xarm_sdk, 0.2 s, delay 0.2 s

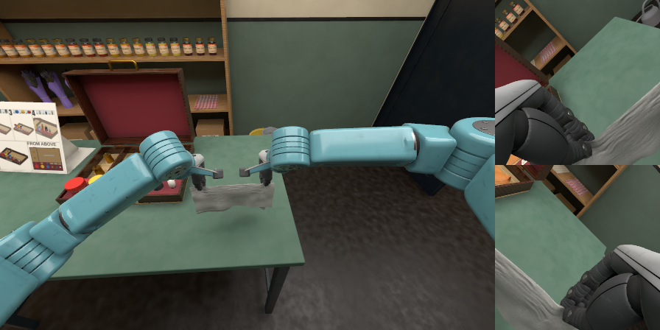R 504 -92 190, 0 0 -100, 100 0 0, 0, tips 14 41 122, 22 50 125, 8 52 127. L 503 96 189, 0 0 -100, -100 0 0, 0, tips 14 -42 123, 22 -51 126, 4 -55 123. Base. Head -5 42. Camera 131 -7 595, 74 -6 -67, -9 -100 0
right.set_servo_cartesian([503.6, -92.1, 189.6, 179.9, -0.3, 90.2])
right.set_gripper_position(0)
right.move_thumb(14.4, 41.2, 122.4)
right.move_index(22.5, 49.8, 125.2)
right.move_middle(8.4, 51.6, 126.5)
left.set_servo_cartesian([503.3, 96.1, 189.1, -180.0, -0.1, -90.1])
left.set_gripper_position(0)
left.move_thumb(13.5, -42.2, 123.4)
left.move_index(22.5, -51.4, 126.0)
left.move_middle(4.4, -55.5, 123.0)
base.move(0.0, 0.0, 0.0)
head.move(-4.9, 42.0)

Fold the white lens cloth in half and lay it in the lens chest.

right.set_servo_cartesian([504.1, -94.4, 228.7, 180.0, 0.0, 90.2])
right.move_thumb(18.0, 65.1, 111.0)
right.move_index(18.9, 31.1, 115.7)
right.move_middle(5.3, 39.0, 119.6)
left.set_servo_cartesian([504.0, 99.6, 228.1, -180.1, 0.1, -90.0])
left.move_thumb(18.2, -69.3, 110.3)
left.move_index(18.2, -28.6, 115.2)
left.move_middle(4.6, -50.9, 120.7)
head.move(-4.8, 42.0)
